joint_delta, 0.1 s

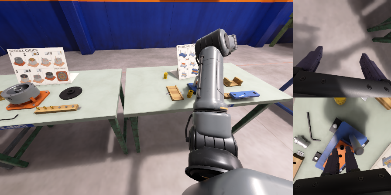R joints -13 127 -122 64 69 50 -118, -36 -824 982, 0 0 -100, 93 -38 0, 19. L joints 40 29 -52 91 -72 -40 -77, 503 96 635, 23 -25 -94, -36 -92 16, 94. Torso joints 258. Base. Head -73 43. Camera 184 -79 1397, 21 -70 -68, -96 -29 0

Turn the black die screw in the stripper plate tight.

R473487508515496472473500 L500500500500501500500500 E501500
